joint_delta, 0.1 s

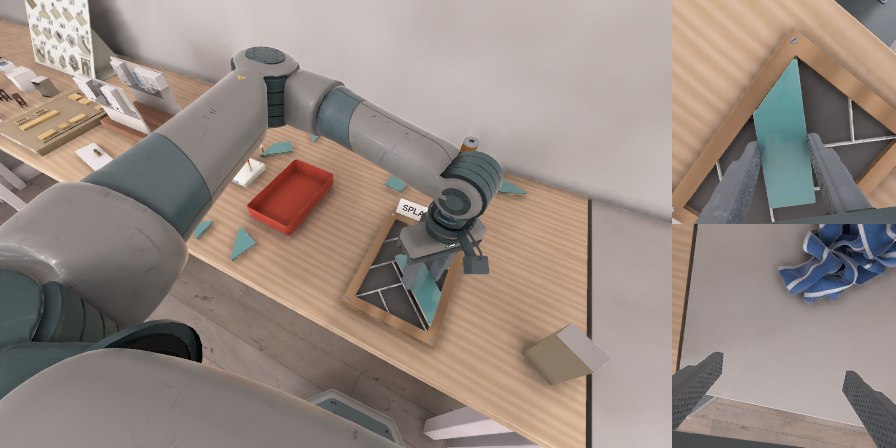R joints -3 110 7 104 111 -89 16, 446 -581 270, 0 0 -100, 0 -100 0, 128. L joints 87 15 -97 119 83 -85 -34, 442 -16 50, 0 0 -100, -66 75 0, 50. Torso joints 709. Base. Head 24 52. Camera 123 28 577, 56 25 -79, 41 -91 0

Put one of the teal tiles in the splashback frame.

R500500500500500500500500 L499499499498501500494490 B500500500
